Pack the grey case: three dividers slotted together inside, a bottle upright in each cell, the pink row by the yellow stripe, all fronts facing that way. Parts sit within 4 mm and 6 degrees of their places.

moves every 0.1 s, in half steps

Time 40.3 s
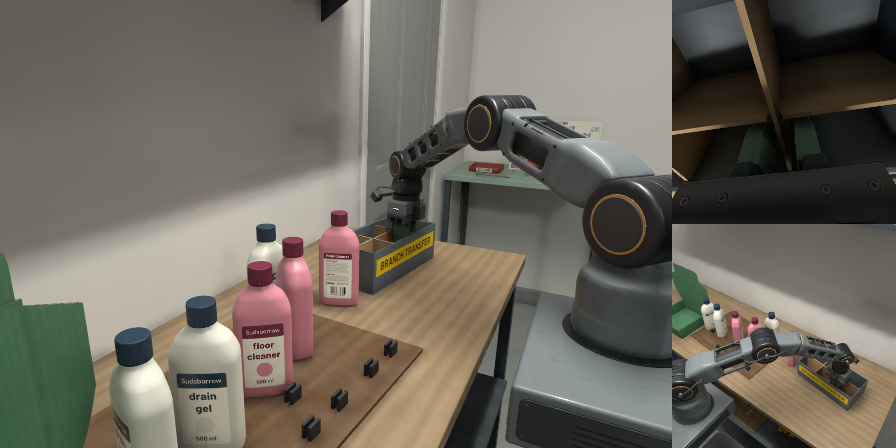C516 R543596546500600499561501579020e571514473

hold
hold
R500480500
R499460498
R488440491500502500500
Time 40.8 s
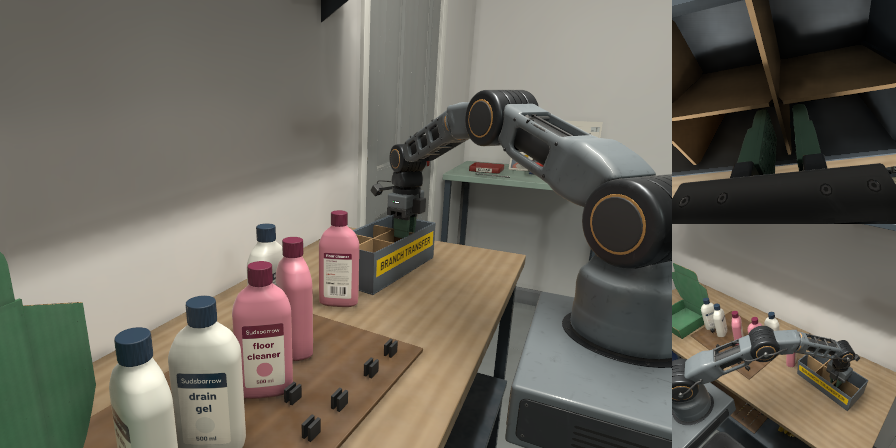C516 R543591546500600499561501579020e572512472

R476434481500506500540
R457428465500514500500
R440428449500520500500
R430428442500524500500
R428428439500526500500
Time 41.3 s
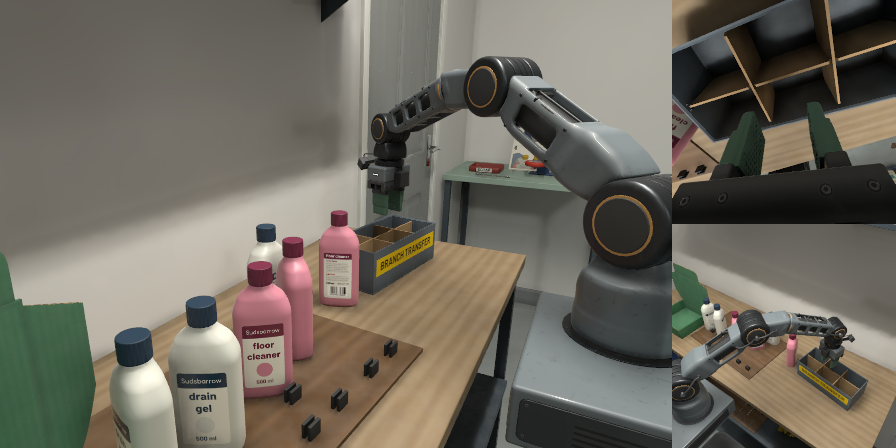C516 R528572534500600500573500568048e568499464

R430432435500528500500
R431438429498532501500
R432450421498542501500
R436462413498552501500
R439476403500560500500
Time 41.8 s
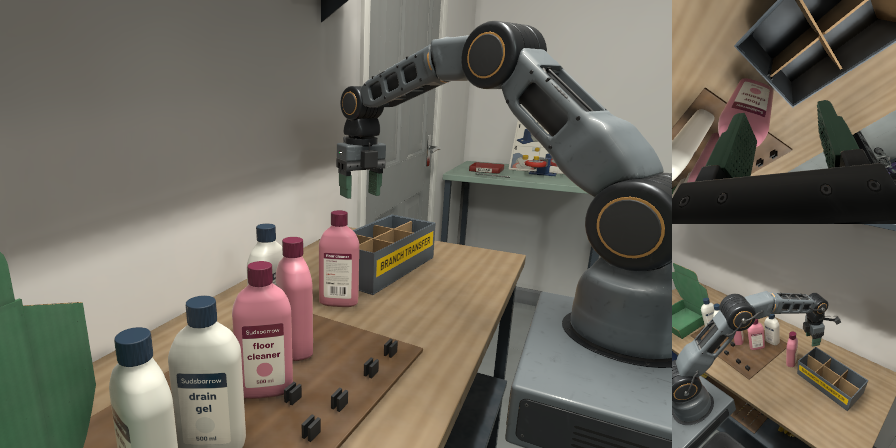C516 R511558513500600500593500536060e563487450

R445490401500564500500
R454500410500560500500
R464502424498552501500
R477502448498538501500
R486502468498524501500
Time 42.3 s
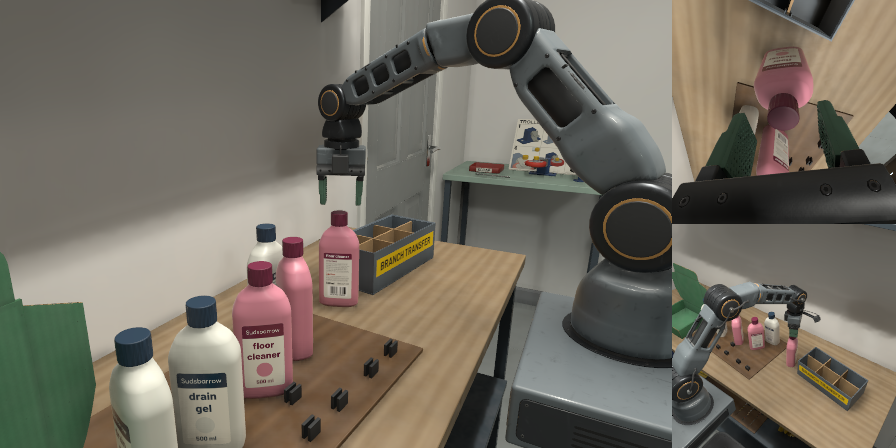C516 R501558493500600500600500491060e560480439

R494502485499512498500
hold
hold
hold
R498514501500500503500
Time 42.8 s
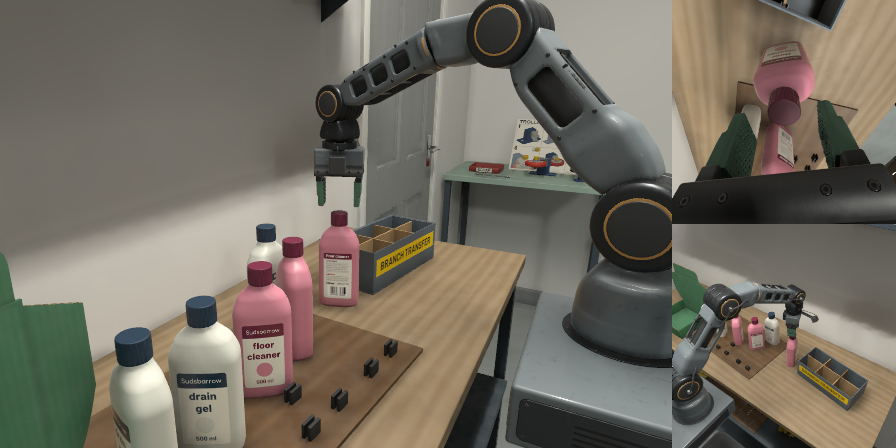C516 R500558492501600500599500487060e560480438

R498528501
R500538500
R500540500500500500460
R500538500500500500460
R498530501500500500460
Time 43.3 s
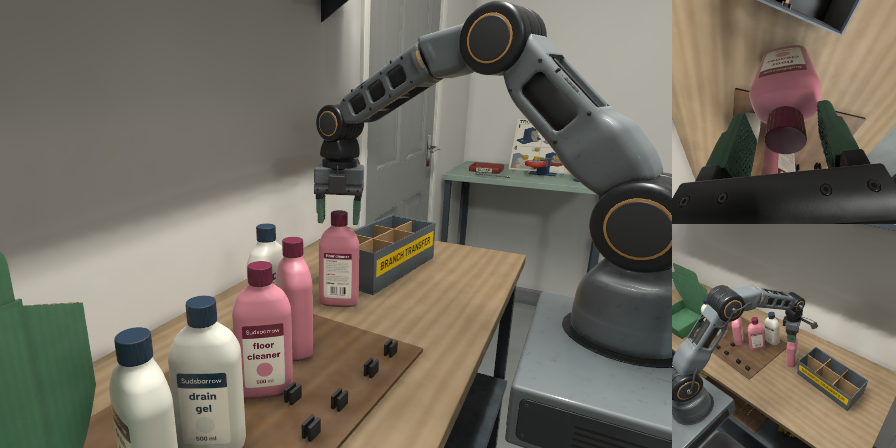C516 R500567492500600500599500487060e558483440

R500518500
R500506500500500500460
R500500500500500500460
R500500500500500500464
hold
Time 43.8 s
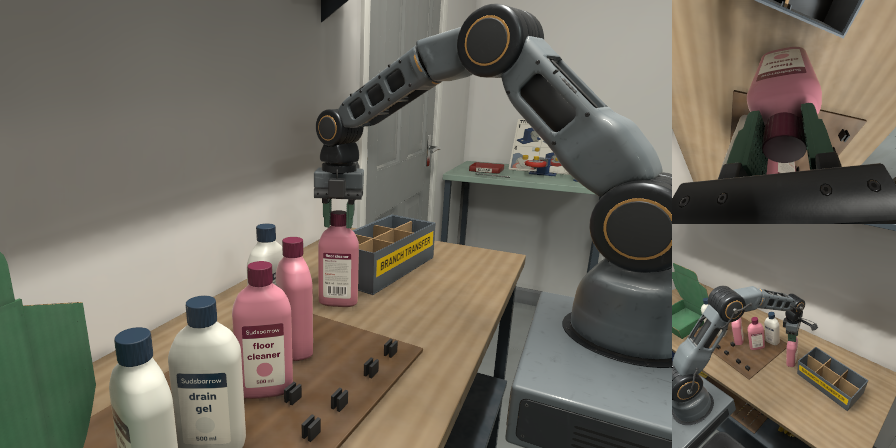C516 R500569492500600500599500487034e558483441

hold
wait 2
R500480500
R500454500
R500414503501502502500
R502386506501508502500
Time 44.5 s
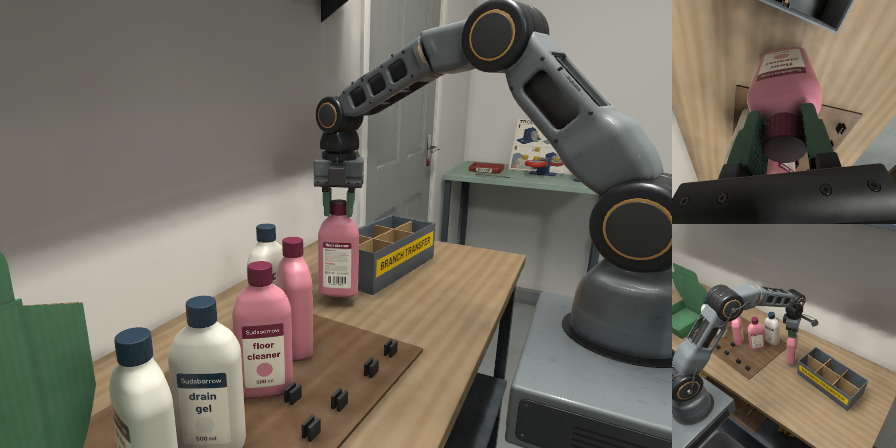C516 R500560492500600499599500487034e559481439

R500382520501526502500
R499396533501544502500
R497432547500562500500
R497462554500574500500
R502486553501580502500
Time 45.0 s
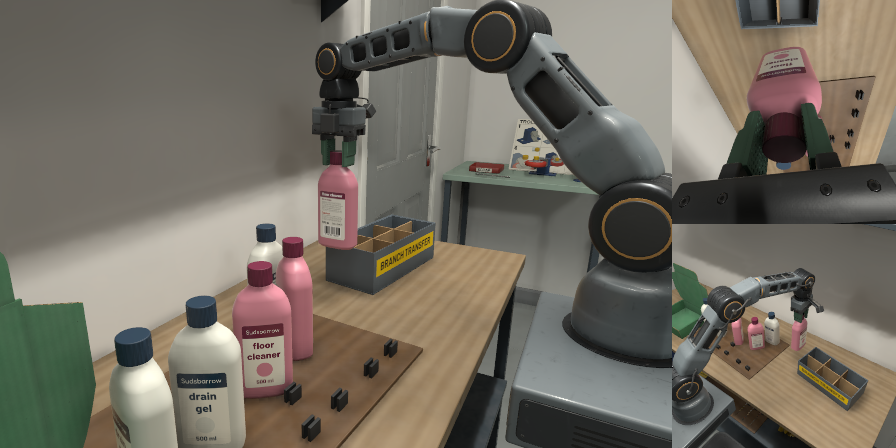C516 R500538502500600499584499445034e560483442

R510498547501580502500
R518502539500580500500
R526502533500580500500
R535502527500580500500
R541500522498580501500
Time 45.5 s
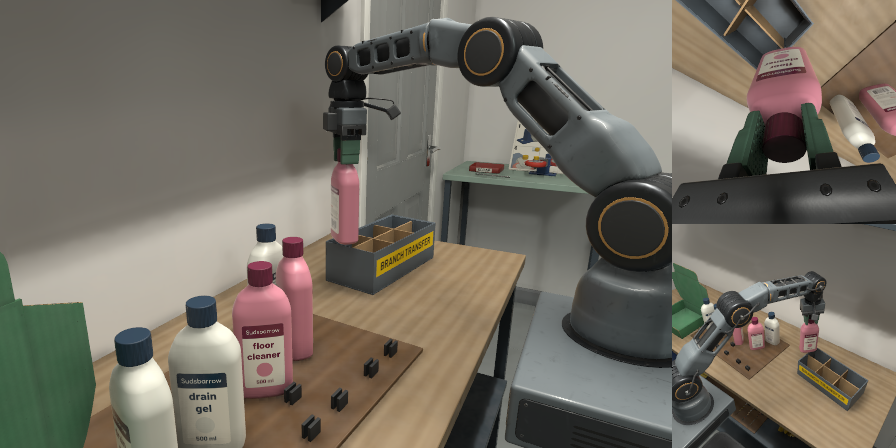C516 R505539512500600500524500403034e561486448

R543502518498580501500
R546502516500578500500
R550502510502578499500
R548500507500572500500
R538500504500554500500
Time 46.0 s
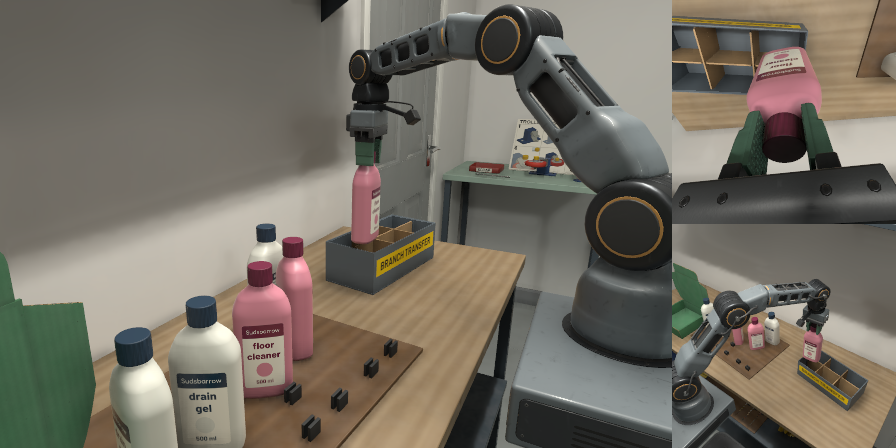C516 R517541516499600500454500411034e567482447

R525498504500536500500
R513496501500518500500
hold
hold
R500496500500500500500
R500498500
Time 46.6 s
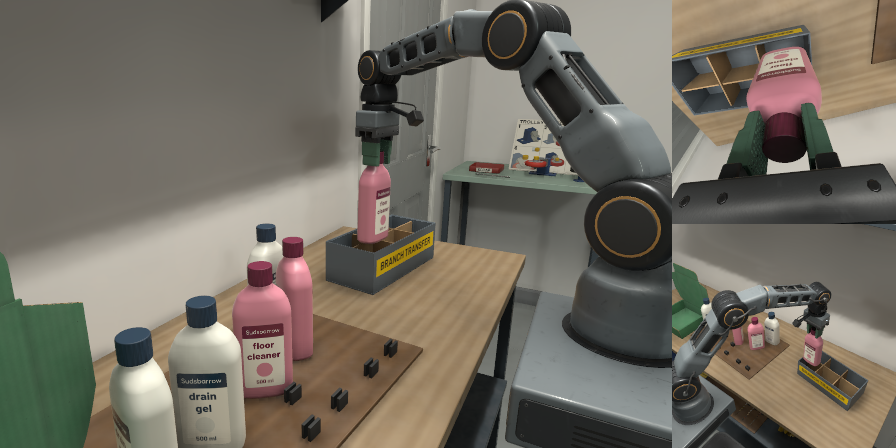C516 R521541517500600500440500420034e569481447

R502504499
R500512497499500498500
R500518497
R499526498
R500538500
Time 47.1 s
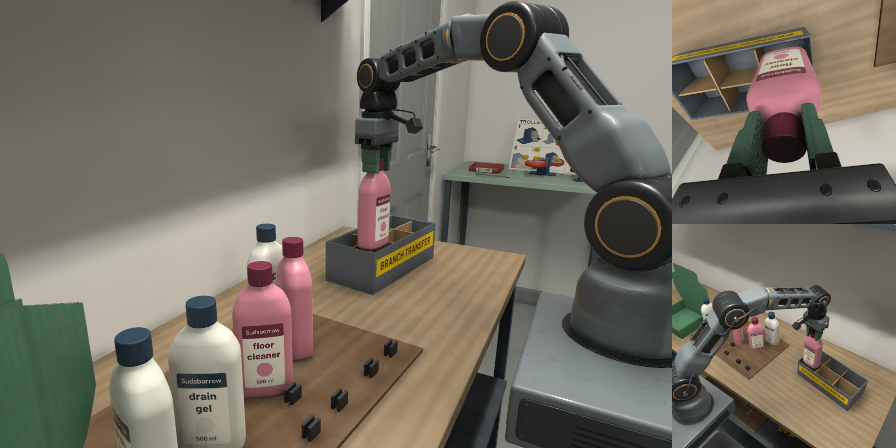C516 R521545516500600500440500420034e568481447

R500548500
R500560500
R500568500
R502564499
R502550499
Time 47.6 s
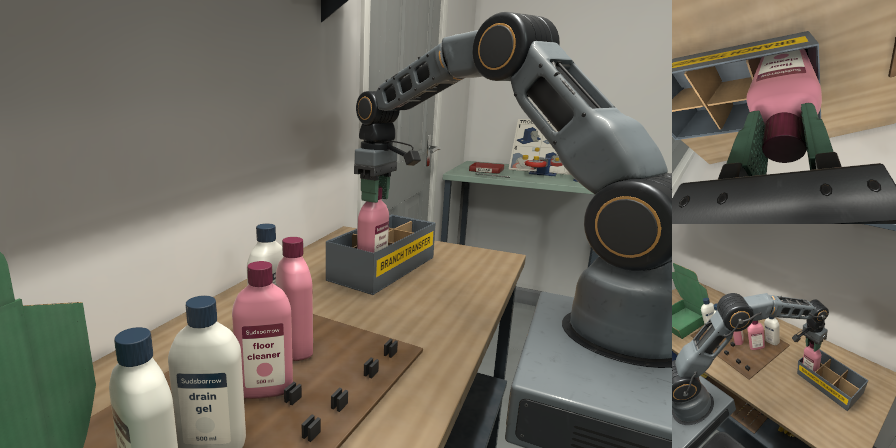C516 R521563516500600500440500420034e566485450

R502532499
R502520499
R500508500
R500504500500500500518
hold
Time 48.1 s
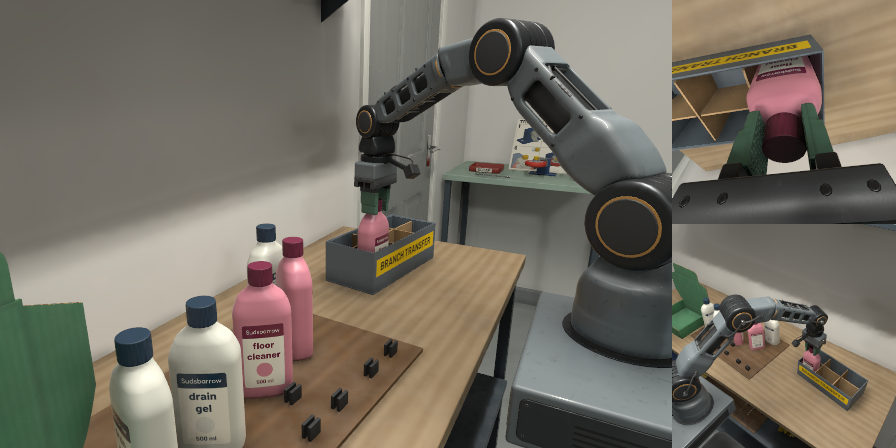C516 R521568516500600500440500420034e566486451

hold
hold
hold
hold
hold
hold
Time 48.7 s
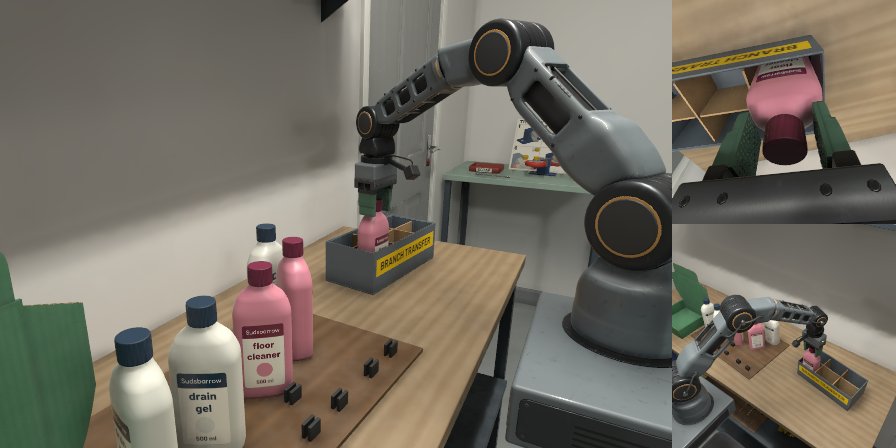C516 R521569516500600500440500420052e566487452

R499480498
R499458498
R494430492500498500500
R485416483499496498508
R467426465500490500500
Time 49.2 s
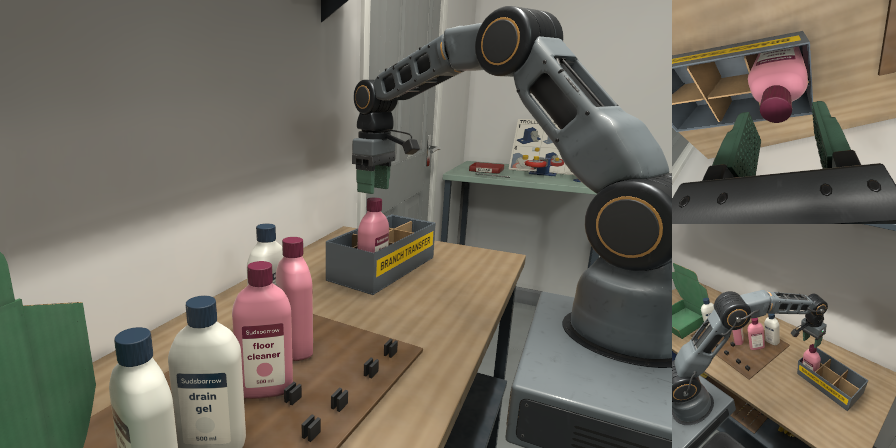C516 R519553514501600500441500419052e567483448

R447450445500486500500
R429480428500482500500
R421502419500478500500
R418512416500476500500
R417512414498478501500
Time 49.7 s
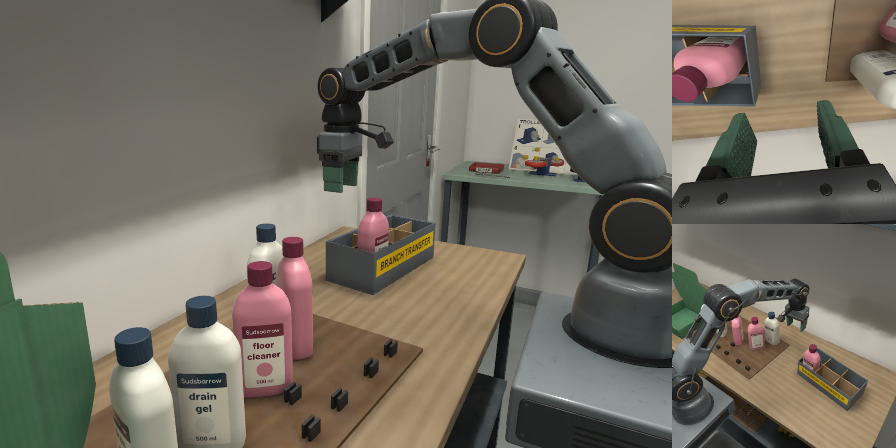C516 R499550494500600500458501409060e561480439

R417514414498478501500
R416514416498478501500
R417514417500478500500
R418514416500478500500
R424512420498480501500
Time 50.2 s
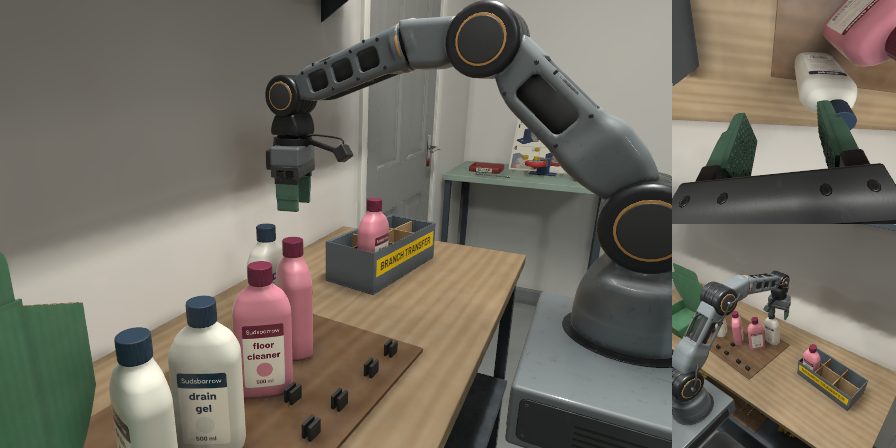C516 R477554471501600500477500403060e550484432

R432510431498482501500
R449508448500486500500
R468506466500490500500
R484502485
hold
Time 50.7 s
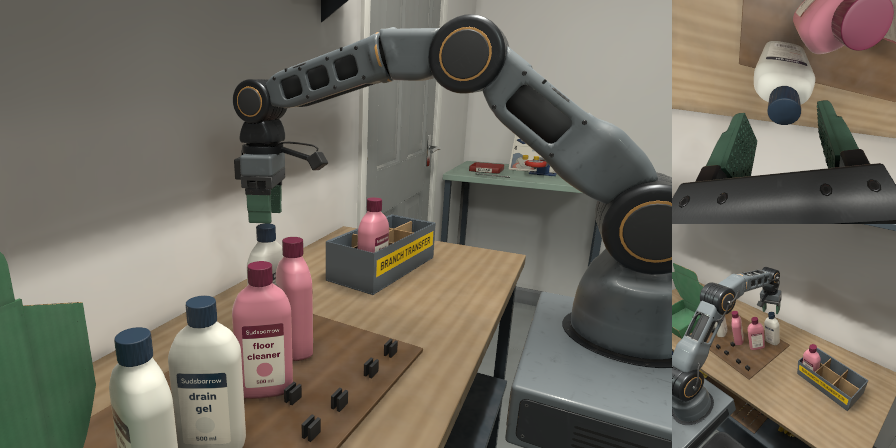C516 R467556461501600500486500401060e543489428

hold
hold
R500512500
R500528500501500502500
R501538502
R503542500501500502460
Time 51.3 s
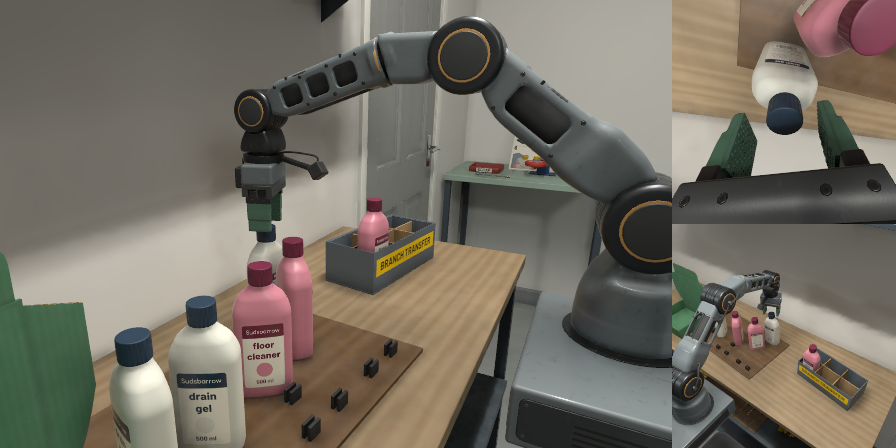C516 R467560461500600500486500401060e543489428

R500538500498500501460
R500532500500500500460
R500518500500500500460
R502504499500500500460
R501500502500500500462
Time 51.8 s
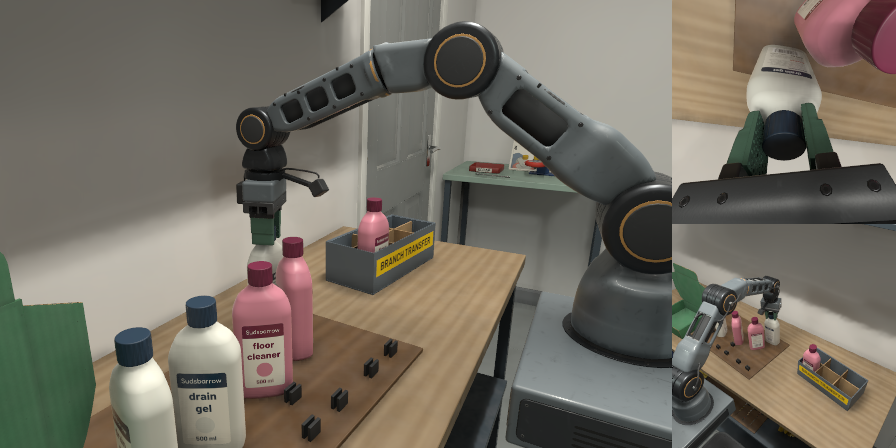C516 R467567461499600500486500401034e542491428

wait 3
R500504500
hold
hold
R500482500
R501458502
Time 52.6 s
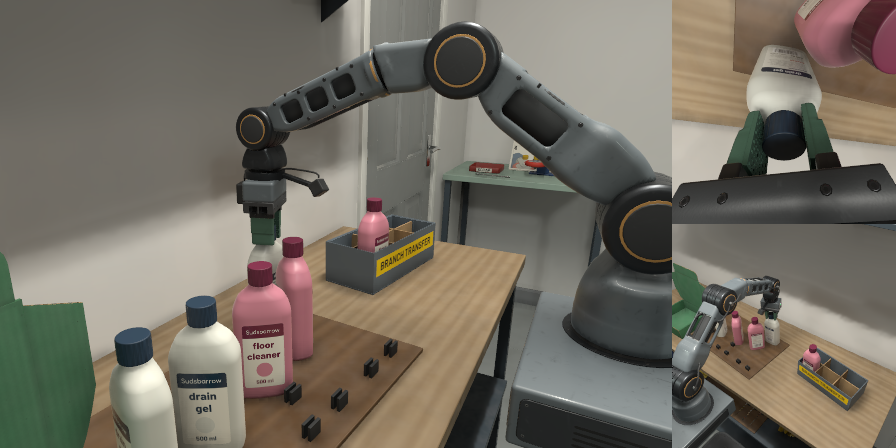C516 R467566461500600500486500401034e542491428

R502424506501494502500
R508404514501484502500
R516412533500462500500
R522436551500442500500
R529460563501428502500
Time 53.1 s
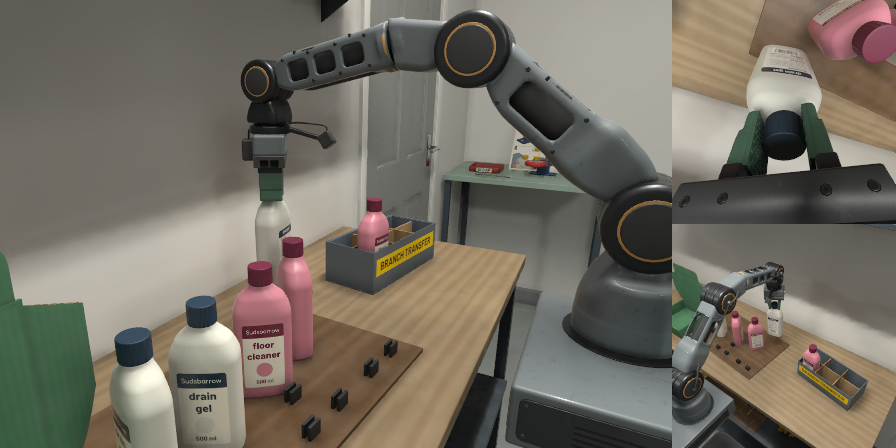C516 R470547467500600500512500401034e546487430

R531474566501422502500
R530482565501422502500
R529486566500422500500
R531486566500420500500
R531486566501420502500
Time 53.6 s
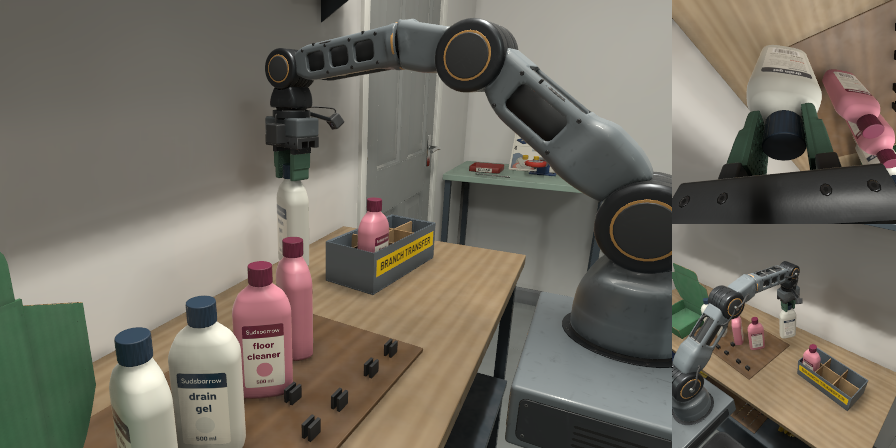C516 R478543485500600499575500434034e549489438

R530486565501420502500
R531486566502420499500
R530486567502420499500
R530486565501420502500
R530486565501420502500
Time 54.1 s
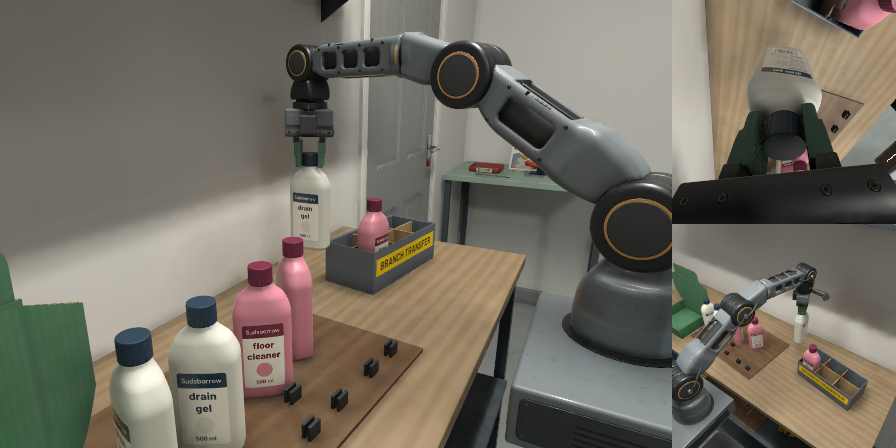C516 R486540503499600499600501502034e550495447

R533486565502420499500
R540492558502420499500
R546496548500420500500
R550494540501420502500
R550498540500422500500
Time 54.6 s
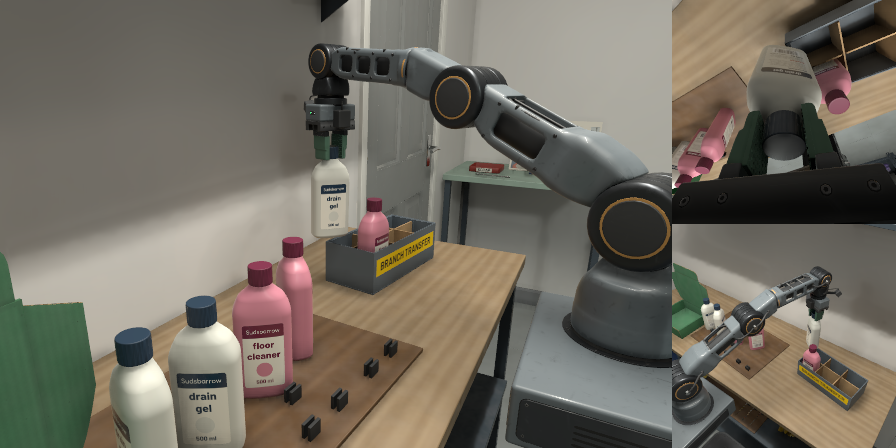C516 R497538517500600499572501569034e553502456

R550500540502426499500
R546506538502434499500
R534506530500454500500
R523510518500476500500
R510506507500490500500
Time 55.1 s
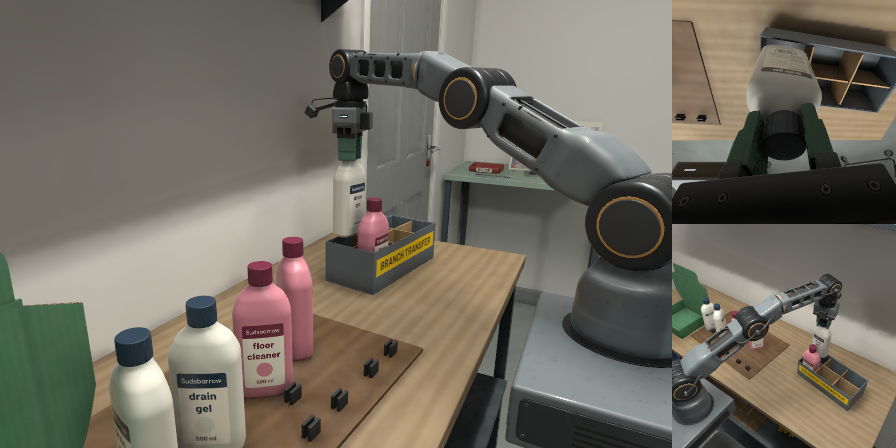C516 R507540526501600499532501595034e557503459

R506498501
hold
hold
R502504496502502499500
R502512493
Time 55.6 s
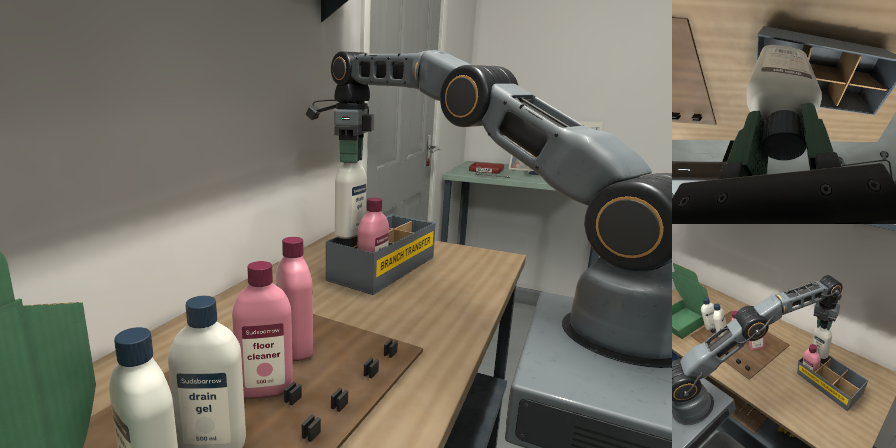C516 R508542527501600500530500595034e557502459

R501518494
R500524500
R500538500
R502550499
R502560499
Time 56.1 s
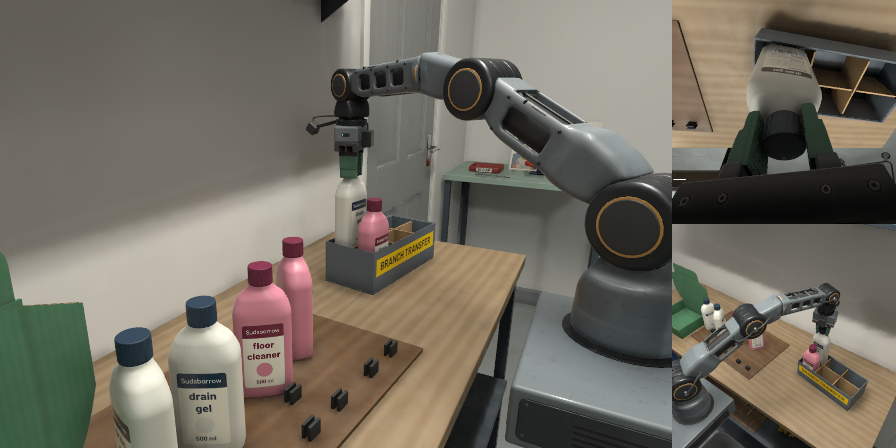C516 R508551526501600500530500595034e558500458

R500566500
R500562500
R502550499
R502532499
R502518499
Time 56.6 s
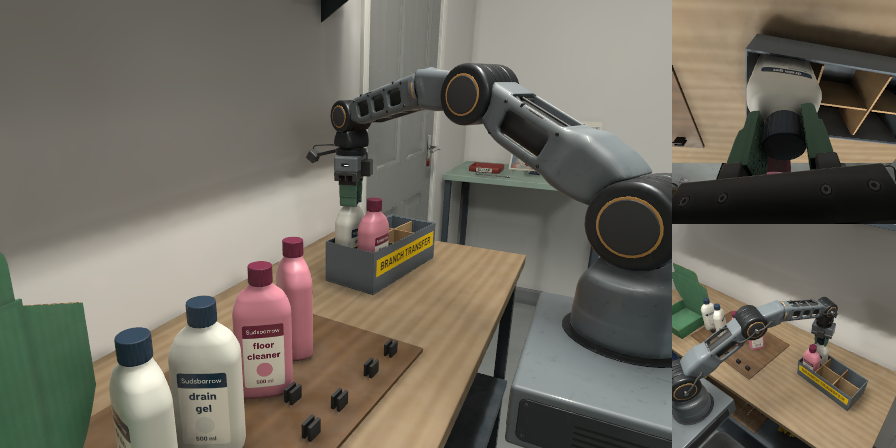C516 R508567526501600500530500595034e557502459

R500508500
R500504500500500500518
hold
hold
hold
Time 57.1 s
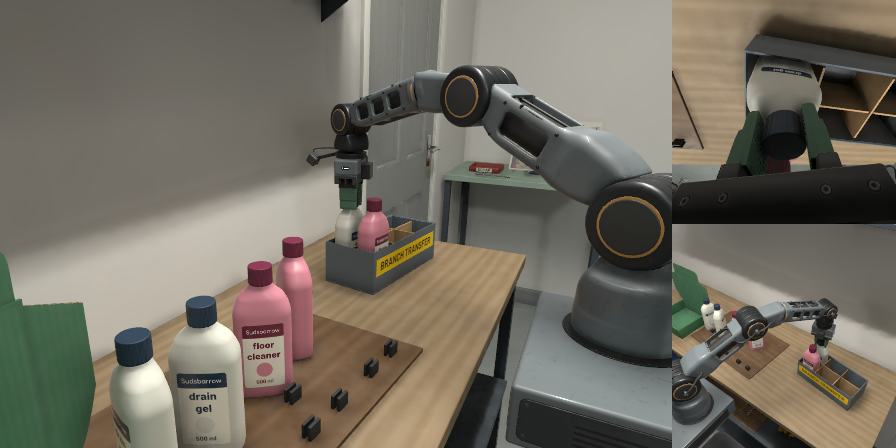C516 R508568526501600500530500595034e557503459

hold
hold
hold
hold
R500480500
R500458497
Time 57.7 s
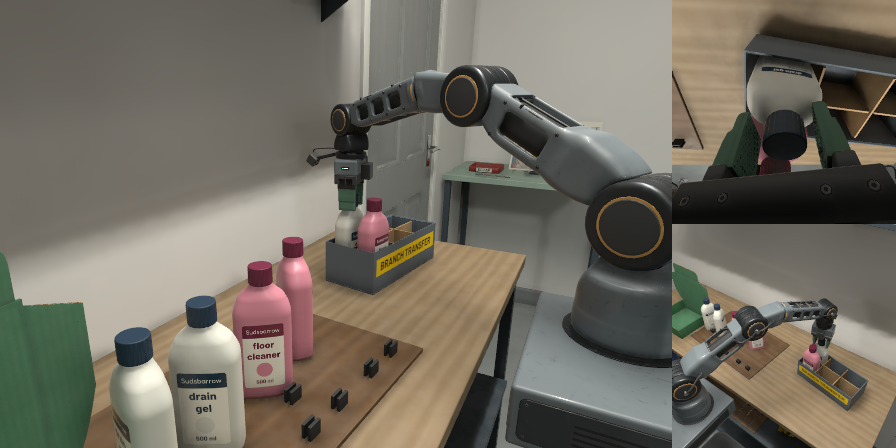C516 R508567526501600500530500595052e557502459

R497430490
R495416479500502500508
R486426453500504500500
R476450426500504500500
R467478405500504500500
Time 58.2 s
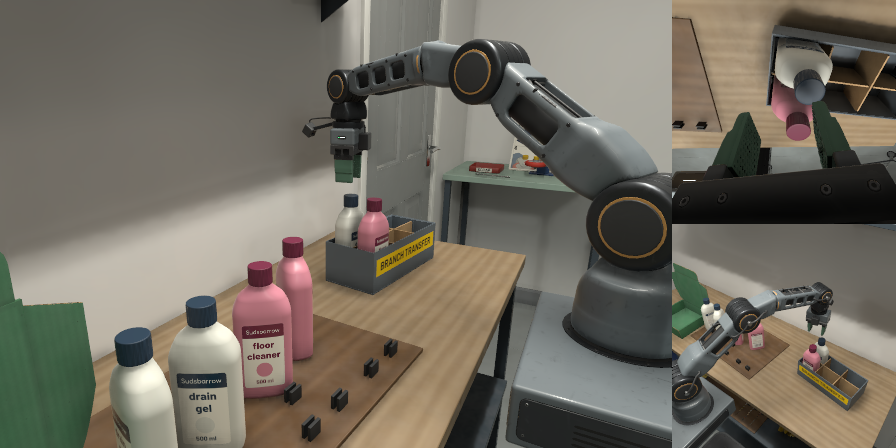C516 R505549517501600500532499595052e558492452

R465500394500506500500
R464510390498506501500
R463510388498506501500
R463512388500506500500
R464512390500506500500
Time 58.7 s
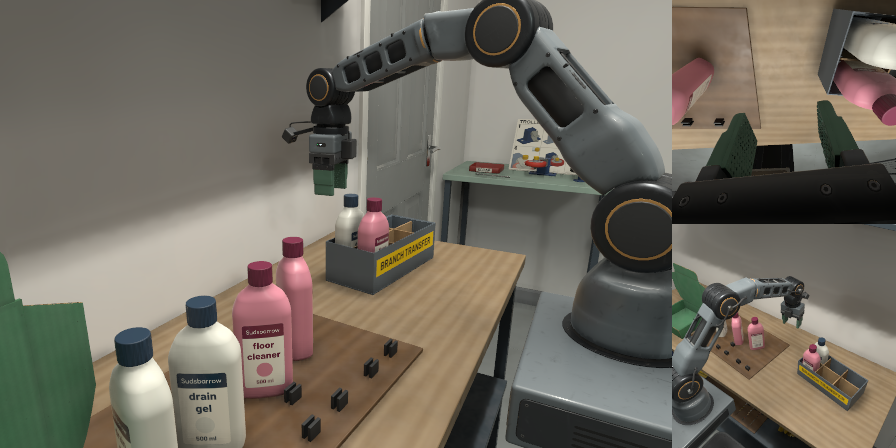C516 R495551487501600501538499593060e559479436

R464512390498506501500
R464510390498506501500
R463512388498506501500
R464512390498506501500
R466510396498506501500
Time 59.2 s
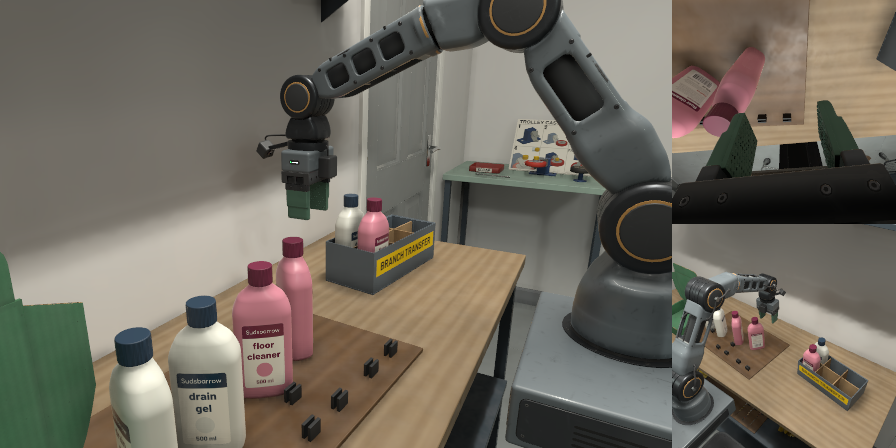C516 R485554458500600501543499590060e558475423

R470508408498506501500
R477508432
R485506456499502498500
R493502480
hold
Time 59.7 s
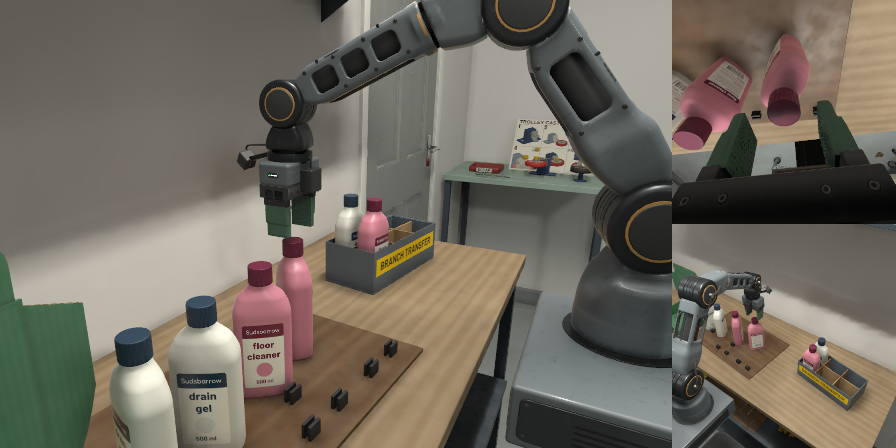C516 R480556442500600500546500589060e556475417

R500500500
hold
R500502500
R501512502
R501526502
R501536502
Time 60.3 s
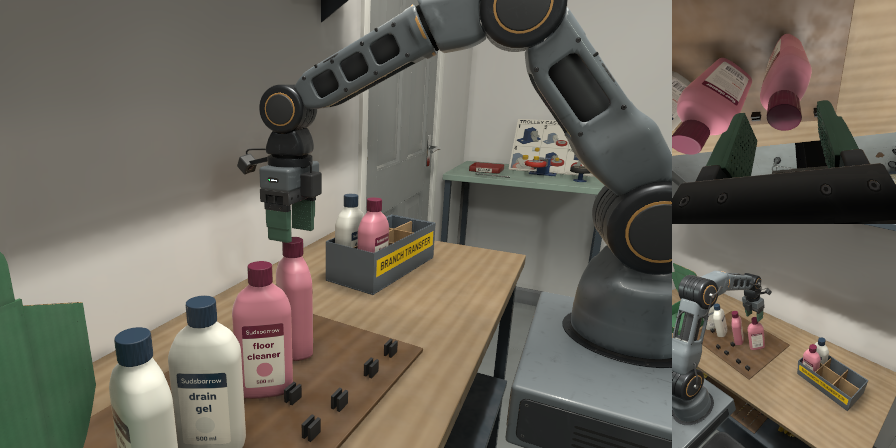C516 R480559442501600500546500589060e555475418

R500540500500500503460
R500538500500500503460
R500530500500500500460
R500516500
hold
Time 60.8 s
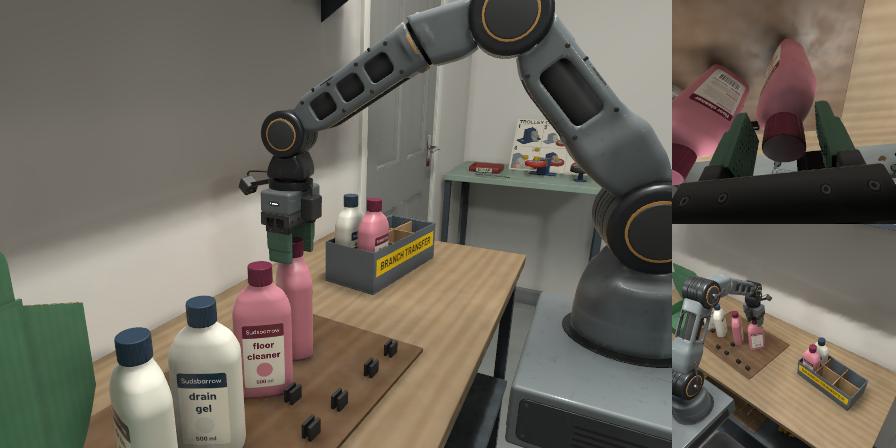C516 R480567442500600500546500589052e552477419

R500500500500500500460
R500500500500500500460
R500502500500500500490
R500504500500500500490
R501504502500500500490
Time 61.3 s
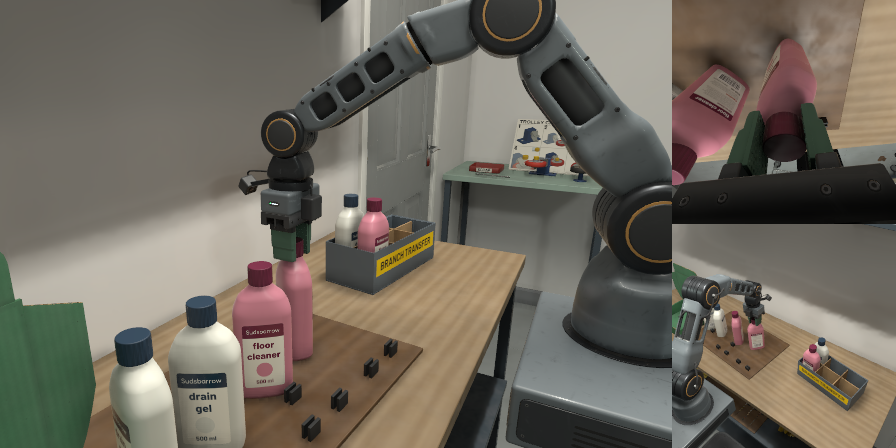C516 R480567441500600500546500589033e552477418

R501504502500500500490
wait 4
R500482500
R501458502
R502420503498498501500
R509394508498494501500
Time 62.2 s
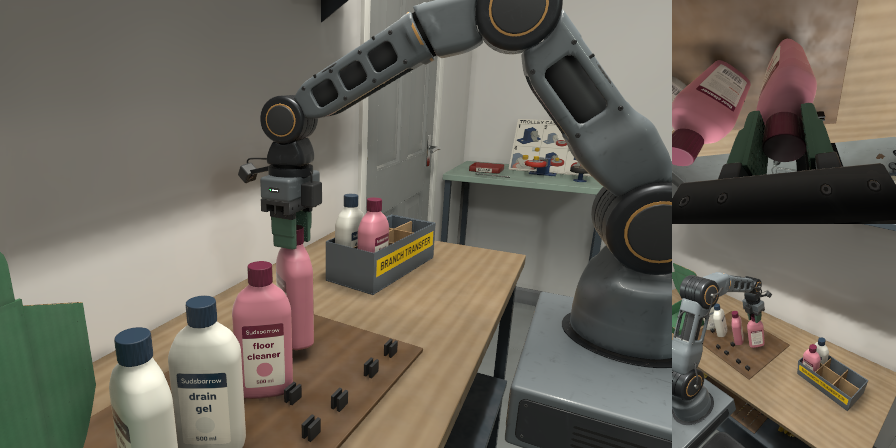C516 R481559442500600500545500589033e555475418

R525388527501482502500
R542400546501466502500
R560430568501452502500
R573458583501440502500
R581482590503434500500
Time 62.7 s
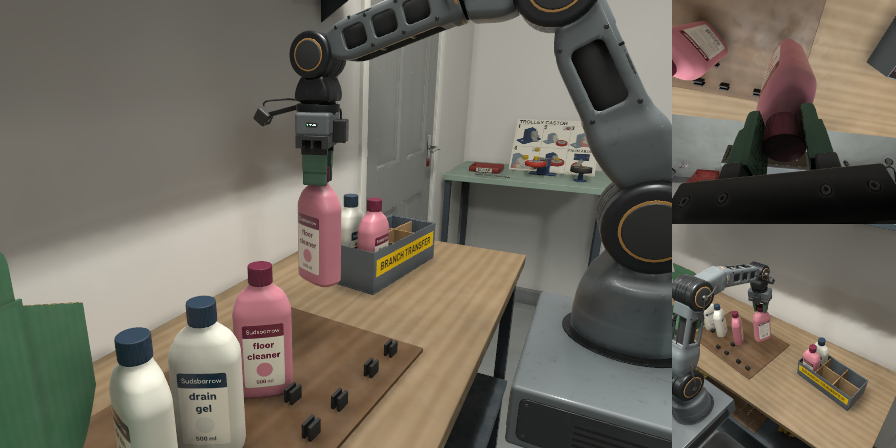C516 R491538453499600500518501598033e568469419

R582494591503434500500
R582500591502432499500
R583500593502432499500
R583500593500432500500
R583500593500432500500
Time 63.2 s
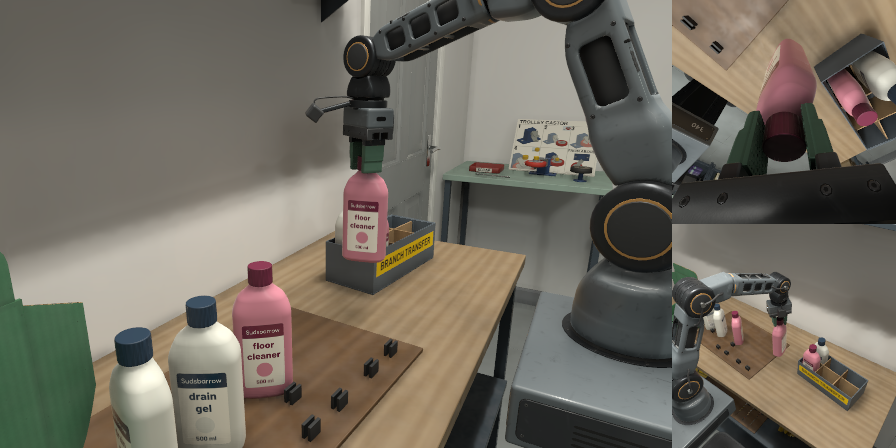C516 R514538480499600499452500588033e576467424

R583500593502432499500
R583500593503432500500
R582500591502432499500
R583500593502432499500
R580500595502432499500
